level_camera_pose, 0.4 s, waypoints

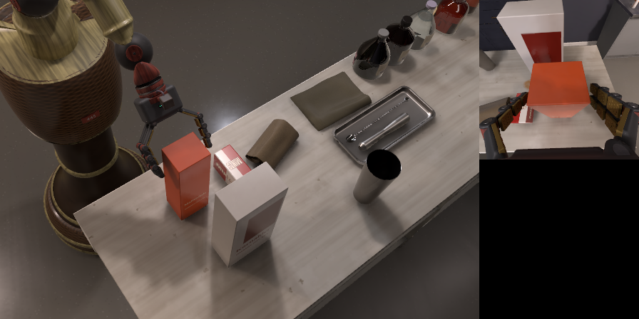R -48 1034 593, 42 73 -55, -80 1 -60, 127. Camera 1255, 7 86 50, 100 -8 0
R488759398542573445420501440127

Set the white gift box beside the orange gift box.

R489734394557559442429501430127
